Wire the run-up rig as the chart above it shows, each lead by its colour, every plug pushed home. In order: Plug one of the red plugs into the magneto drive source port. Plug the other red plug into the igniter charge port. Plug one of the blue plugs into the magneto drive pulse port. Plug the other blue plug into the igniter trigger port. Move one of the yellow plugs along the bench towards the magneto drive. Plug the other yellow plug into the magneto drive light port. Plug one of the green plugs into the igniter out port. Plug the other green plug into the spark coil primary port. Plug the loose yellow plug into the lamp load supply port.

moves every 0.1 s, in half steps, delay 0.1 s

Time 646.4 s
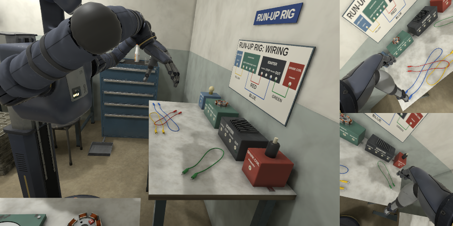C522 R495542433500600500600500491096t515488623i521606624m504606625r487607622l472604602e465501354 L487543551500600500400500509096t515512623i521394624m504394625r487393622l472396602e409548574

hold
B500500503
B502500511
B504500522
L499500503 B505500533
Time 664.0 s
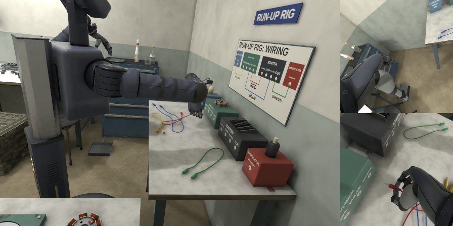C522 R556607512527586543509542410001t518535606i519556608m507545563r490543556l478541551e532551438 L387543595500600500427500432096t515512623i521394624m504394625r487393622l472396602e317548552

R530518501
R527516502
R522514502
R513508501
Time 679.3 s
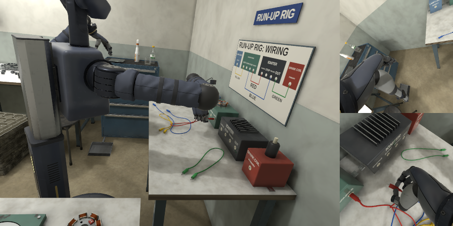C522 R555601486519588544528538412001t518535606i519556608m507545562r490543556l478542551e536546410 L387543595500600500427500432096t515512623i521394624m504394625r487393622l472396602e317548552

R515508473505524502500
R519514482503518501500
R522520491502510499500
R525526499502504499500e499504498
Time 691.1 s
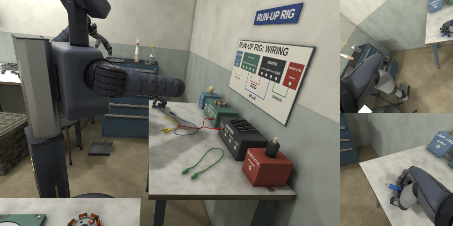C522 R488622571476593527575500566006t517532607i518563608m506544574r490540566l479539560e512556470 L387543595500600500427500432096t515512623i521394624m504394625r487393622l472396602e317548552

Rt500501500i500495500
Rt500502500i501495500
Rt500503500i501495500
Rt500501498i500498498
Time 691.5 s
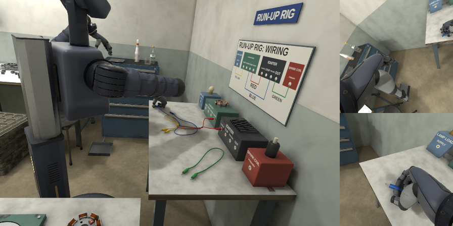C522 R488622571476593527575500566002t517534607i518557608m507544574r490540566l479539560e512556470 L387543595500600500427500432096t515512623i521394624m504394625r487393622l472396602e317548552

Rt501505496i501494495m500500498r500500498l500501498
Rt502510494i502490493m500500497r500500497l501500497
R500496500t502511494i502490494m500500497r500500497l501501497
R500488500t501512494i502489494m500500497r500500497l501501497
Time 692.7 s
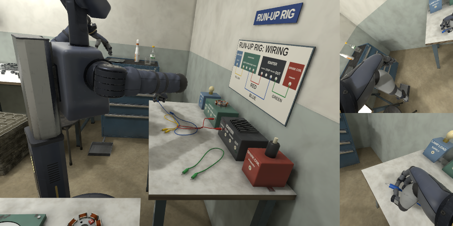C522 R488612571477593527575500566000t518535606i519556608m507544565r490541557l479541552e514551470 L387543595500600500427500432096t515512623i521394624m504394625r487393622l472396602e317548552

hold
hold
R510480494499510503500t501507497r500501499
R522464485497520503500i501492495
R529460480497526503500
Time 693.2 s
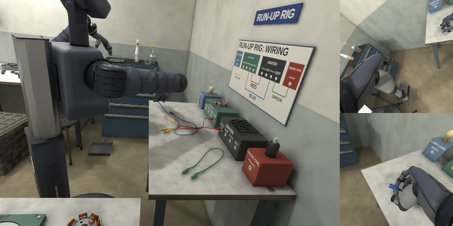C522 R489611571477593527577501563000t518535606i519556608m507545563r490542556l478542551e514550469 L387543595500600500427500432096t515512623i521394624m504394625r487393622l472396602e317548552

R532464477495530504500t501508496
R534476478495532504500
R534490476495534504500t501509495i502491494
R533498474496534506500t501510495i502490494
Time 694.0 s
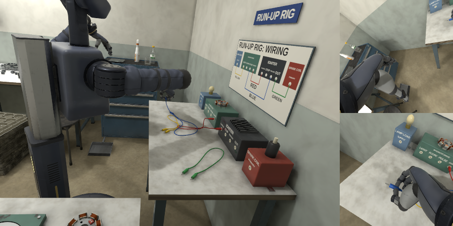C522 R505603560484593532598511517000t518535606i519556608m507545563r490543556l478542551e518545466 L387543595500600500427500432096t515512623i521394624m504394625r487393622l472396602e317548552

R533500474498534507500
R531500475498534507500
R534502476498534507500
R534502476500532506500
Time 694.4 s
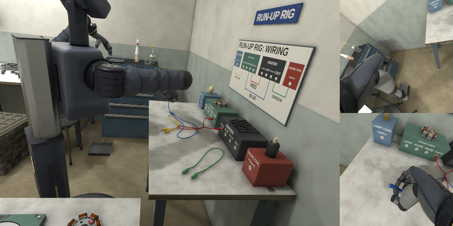C522 R511603555488593534599515494000t518535606i519556608m507545563r490543556l478542551e519545465 L387543595500600500427500432096t515512623i521394624m504394625r487393622l472396602e317548552

R533500474500532506500
R533500474500534506500
R531502475500534506500
R532502477500534506500
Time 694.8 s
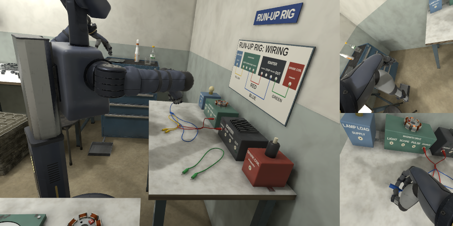C522 R519604550492593537593521469000t518535606i519556608m507545563r490543556l478542551e520546463 L387543595500600500427500432096t515512623i521394624m504394625r487393622l472396602e317548552

R534500476500534506500
R533502474502534506500
R533502474503534507500
R533502474503534507500
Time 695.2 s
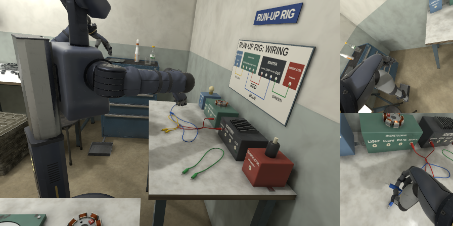C522 R526604545498592540580525446000t518535606i519556608m507545563r490543556l478542551e521547461 L387543595500600500427500432096t515512623i521394624m504394625r487393622l472396602e317548552

R531500475504534505500
R531500475504534505500
R531500475504534505500
R533502474504534505500
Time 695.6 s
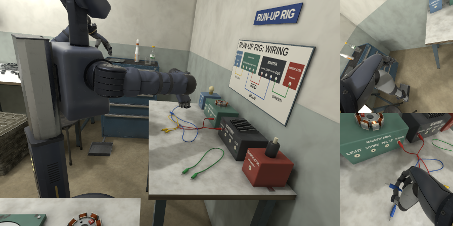C522 R533604539504591542562531428000t518535606i519556608m507545563r490543556l478542551e523548459 L387543595500600500427500432096t515512623i521394624m504394625r487393622l472396602e317548552

R533502474506534504500
R531502475506534504500
R532500477506534504500
R532500477505534502500
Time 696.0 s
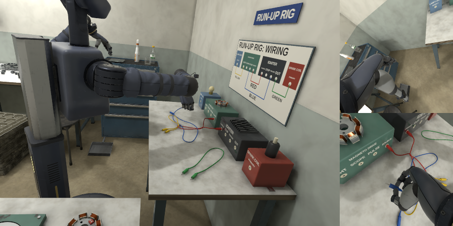C522 R541605534512589544540536416000t518535606i519556608m507545563r490543556l478542551e525550456 L387543595500600500427500432096t515512623i521394624m504394625r487393622l472396602e317548552

R532502477505534502500
R532504479505532502500
R531506481505526502500
R532510488504518500500
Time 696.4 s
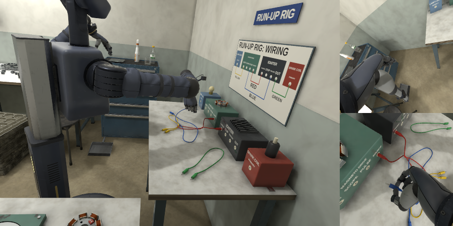C522 R548605529521588543517540410000t518535606i519556608m507545563r490543556l478542551e526551453 L387543595500600500427500432096t515512623i521394624m504394625r487393622l472396602e317548552

R533514496503510501500
R532518500
R531518503
R527516502
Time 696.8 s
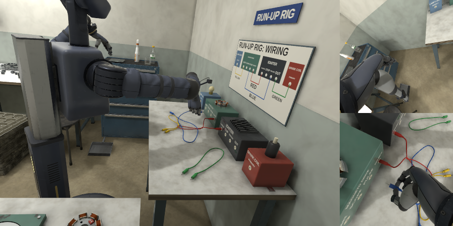C522 R556608527524587543508542410000t518535606i519556608m507545563r490543556l478542551e526552453 L387543595500600500427500432096t515512623i521394624m504394625r487393622l472396602e317548552

R522512502
R513508501
hold
hold
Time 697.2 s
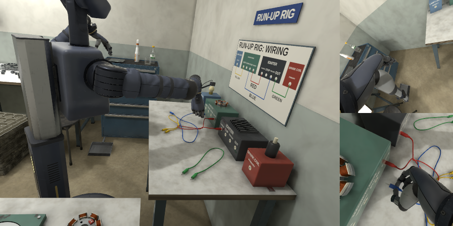C522 R560611528524587543508542410000t518535606i519556608m507545563r490543556l478542551e524553455 L387543595500600500427500432096t515512623i521394624m504394625r487393622l472396602e317548552

hold
R506500500501498497500
R516500502
R522500502500498500500
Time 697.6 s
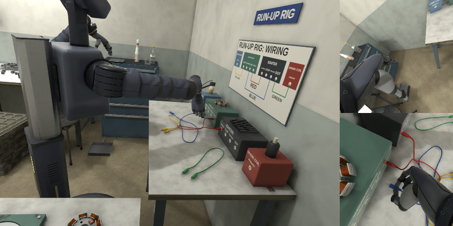C522 R561611528525587543510542410000t518535606i519556608m507545563r490543556l478542551e525553455 L387543595500600500427500432096t515512623i521394624m504394625r487393622l472396602e317548552

R522500502t500509496i502489493
R518498502
R511498502t501511495i501489494
R509500501t501508496i497493496
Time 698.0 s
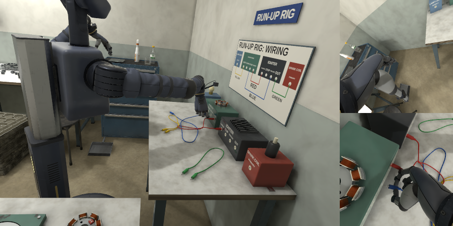C522 R566611528524587543510542410000t517535607i524554608m507545563r490543556l478542551e523553457 L387543595500600500427500432096t515512623i521394624m504394625r487393622l472396602e317548552

R509500501t502506497i497495497
R509500501
R507500502t501506497
Rt501507497i501492496
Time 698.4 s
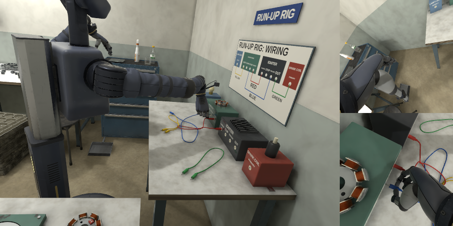C522 R567611529524587544510542410000t517535606i520556608m507545563r490543556l478542551e523552458 L387543595500600500427500432096t515512623i521394624m504394625r487393622l472396602e317548552

Rt502508496i501491495
R506500500t502510495i501490494
Rt502511495i501489493
R504500499t502513494i502487492
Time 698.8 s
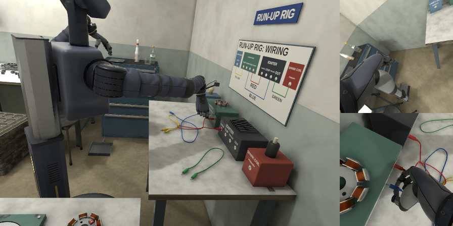C522 R567611529524587544510542410000t516535606i520555609m507545563r490543556l478542551e522552459 L386543595500600500427500432096t515512623i521394624m504394625r487393622l472396602e317548552

R497500497
R489500498
R481500496t503509495i500491494
R477498496t503505497i500493496
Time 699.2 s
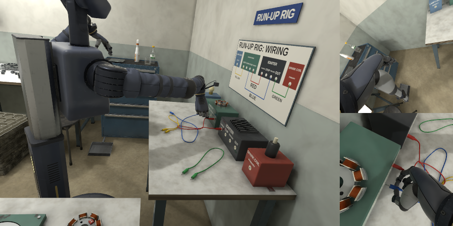C522 R566611529525587544510542410000t516535606i520555609m507545563r490543556l478542551e523552458 L387543595500600500427500432096t515512623i521394624m504394625r487393622l472396602e317548552

R477498496
R480500497t501507497
R489502498t501507497i500493496
hold
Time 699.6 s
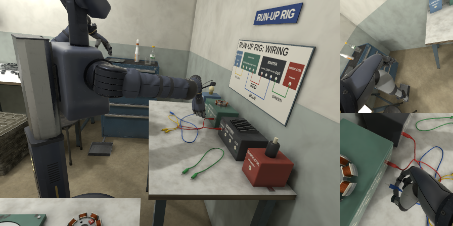C522 R561611528525587544510542410000t517535606i520555609m507545563r490543556l478542551e525553455 L387543595500600500427500432096t515512623i521394624m504394625r487393622l472396602e317548552

hold
hold
R506498500498500507500
R513498501499498513500
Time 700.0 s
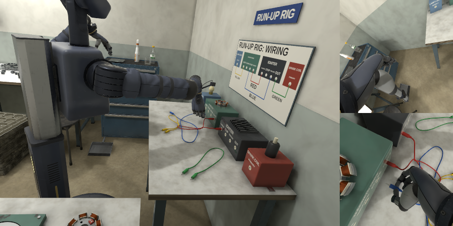C522 R562611528523587543509542410000t517535606i519555609m507545563r490543556l478542551e524553456 L387543595500600500427500432096t515512623i521394624m504394625r487393622l472396602e317548552

R520498503500498511500
R520500503
R516500502
R513498499499500498500
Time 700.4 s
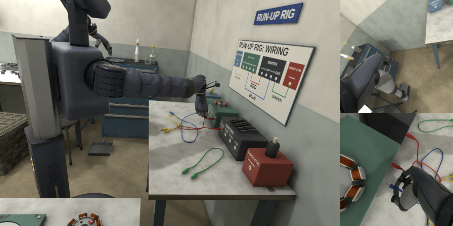C522 R565611528518588543508542410000t517535606i519555609m507545563r490543556l478542551e523552458 L387543595500600500427500432096t515512623i521394624m504394625r487393622l472396602e317548552

R511498500
R509500501
R509500501
R506500500
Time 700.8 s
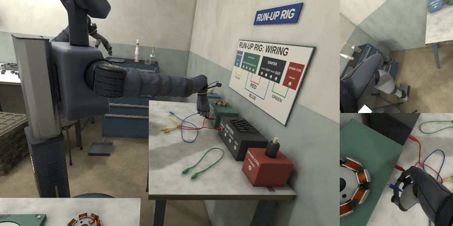C522 R568611529518588543508542410000t517535606i519555609m507545563r490543556l478542551e521552461 L387543595500600500427500432096t515512623i521394624m504394625r487393622l472396602e317548552

R504500500
hold
R502500499
Rt501508496i502492495
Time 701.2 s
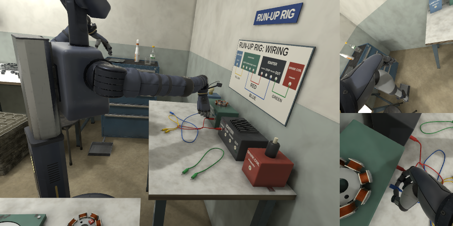C522 R568611529519588543508542410000t517535606i519555609m507545563r490543556l478542551e521552461 L387543595500600500427500432096t515512623i521394624m504394625r487393622l472396602e317548552

Rt501511495i502489494
R504500500t502516492i503485490m500500501
R507500502t503520488i503481486
R512500504t504521487i504479484
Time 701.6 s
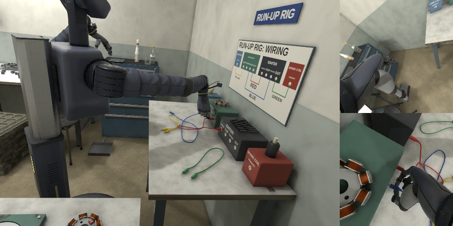C522 R568611528519588543508542410000t516535606i519555609m507545563r490543556l478542551e521552461 L387543595500600500427500432096t515512623i521394624m504394625r487393622l472396602e317548552

R514500503
R516500502m500500499
R516500502
R518500502
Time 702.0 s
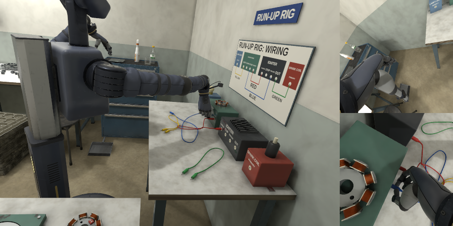C522 R570611529518589543508542410000t516536606i518556609m507545563r490543556l478542551e519552464 L386543595500600500427500432096t515512623i521394624m504394625r487393622l472396602e317548552

R520500503
R520500501
hold
hold
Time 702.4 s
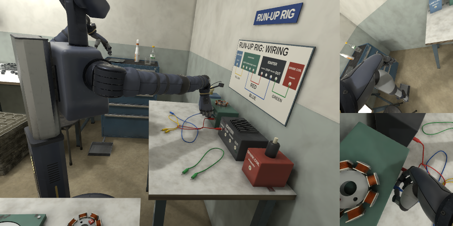C522 R571611529519588543508542410000t515536606i518556609m507545563r490543556l478542551e517551466 L386543595500600500427500432096t515512623i521394624m504394625r487393622l472396602e317548552

hold
R511498500
R508498499
R504498499
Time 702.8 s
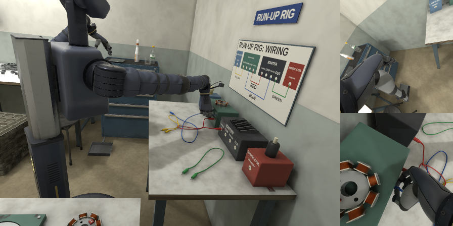C522 R571611529519588543508542410000t515536606i518556609m507545563r490543556l478542551e517551466 L386543595500600500427500432096t515512623i521394624m504394625r487393622l472396602e317548552

R499498496
R496500495
R496500495
hold
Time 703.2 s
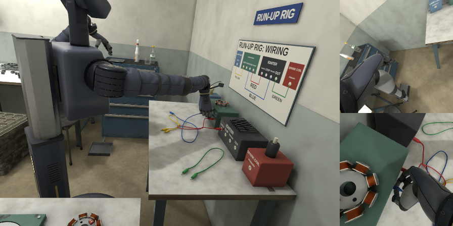C522 R571611529519588543508542410000t516536606i518555609m507545562r490543556l478542551e519551463 L387543595500600500427500432096t515512623i521394624m504394625r487393622l472396602e317548552

R497500497
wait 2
R497500499t502512494i503489493
R497496499500500500500t500501500i500499500
R492486495t500498500i500501500
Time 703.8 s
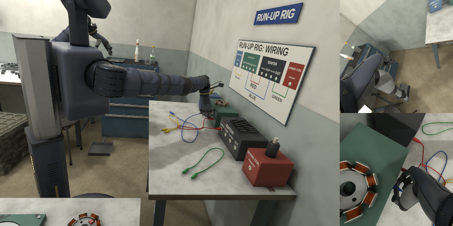C522 R571611529519588543508542410000t516535607i518555609m507545562r490543556l478542551e519551463 L387543595500600500427500432096t515512623i521394624m504394625r487393622l472396602e317548552

R480472488501500497500t500497500i500503500
R463458487502502495500t500496501i500503499
R446454489502502493500t500492500i499510499m500499503r500499502l500499502
R434456496500500489500t501495500i499508499m500499506r500499504
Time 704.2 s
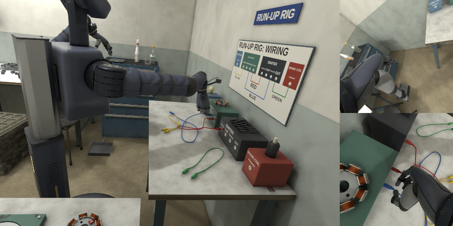C522 R565604527522587543509542410006t516531607i518559609m507545563r490543556l478542551e524549456 L387543595500600500427500432096t515512623i521394624m504394625r487393622l472396602e317548552

R429460500500496489500t501498499m500500507r500497505l501498505
R441474504497488493500m500500506r500499506l500499504
R461486504496478495500m500500505l500500503
R475498508495472498500m500500504r500501503l500500502
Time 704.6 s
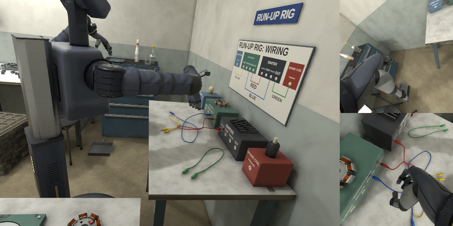C522 R551597527526586544518541410012t517528607i517566608m507544571r490540563l478540556e527546451 L387543595500600500427500432096t515512623i521394624m504394625r487393622l472396602e317548552

R482502509493468498500r500500502
R484504508493466498500r500500502l500500501
R486504508495466498500l501500501
R486504508494466496500r500500501
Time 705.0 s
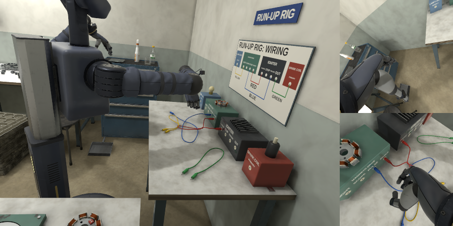C522 R547597529516588545540536416012t517528606i517566608m507544574r490540565l478540558e528546450 L387543595500600500427500432096t515512623i521394624m504394625r487393622l472396602e317548552

R486504508494466496500i500499499
R486504508494466496500l500499501
R486504508494466496500
R485502506496466495500
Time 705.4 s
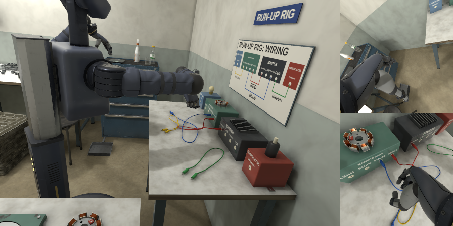C522 R544598531507589544562531428012t517528606i517566608m507544574r490540566l479539559e529545449 L387543595500600500427500432096t515512623i521394624m504394625r487393622l472396602e317548552

R484502508496466495500
R484504508496466495500
R484506508496466495500
R486504508496466495500
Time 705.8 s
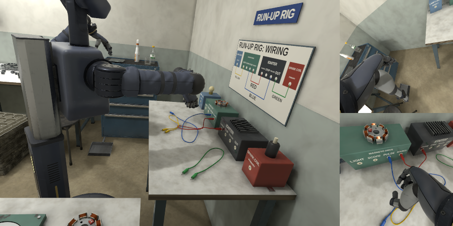C522 R540599532499591542580526446012t517528606i517565607m507544574r490540566l479539559e529544447 L387543595500600500427500432096t515512623i521394624m504394625r487393622l472396602e317548552

R486504508498466494500
R486504508498466494500
R483504507498466494500
R484504508500466494500
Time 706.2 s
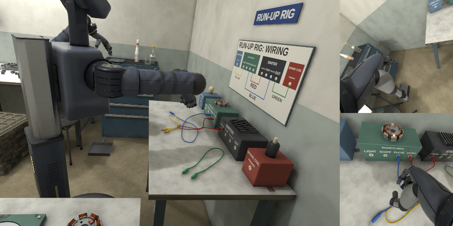C522 R536600534492592538592521468012t517528606i517565607m507544574r490540566l479539559e530544445 L387543595500600500427500432096t515512623i521394624m504394625r487393622l472396602e317548552

R484504508500466494500
R484504508500468494500
R486502508500468494500
R485504506502466493500
